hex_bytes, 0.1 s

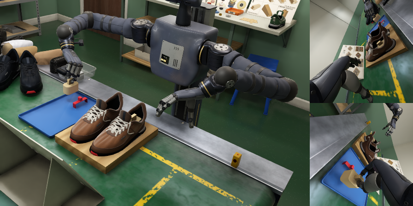R -330 693 1312, -25 91 -34, 80 0 -60, 0, tips 15 37 124, 16 60 125, 7 44 70, -10 40 62, -21 40 56. L 124 606 915, -26 91 -31, 95 18 -26, 96, tips 15 12 123, 21 -106 124, 4 -106 125, -13 -107 122, -28 -104 102. Base. Camera 1608, 4 51 86, 100 -9 0

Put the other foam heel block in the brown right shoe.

7AB8EF76F800800800FF98008008008008008008008007F38008007F2800800800800800800800800800000800800800800800800800800800800800800800800800800800800
